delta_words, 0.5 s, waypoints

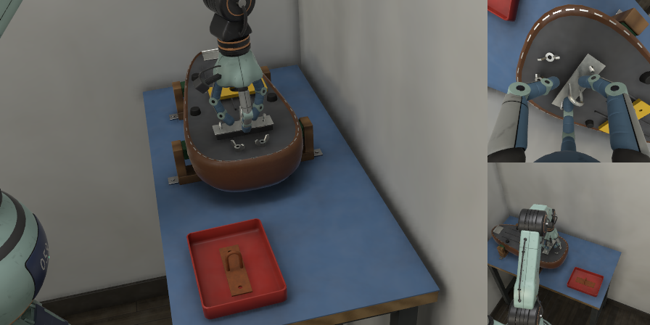R -61 621 1044, 0 100 0, -23 0 97, 36, tips 0 -25 146, 23 12 146, -23 12 146. Base. Camera 767, -5 57 82, 100 10 0

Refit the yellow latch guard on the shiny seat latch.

R left 1 up 25 away 4 open 3t500499501i501501501m499501501 B500500500
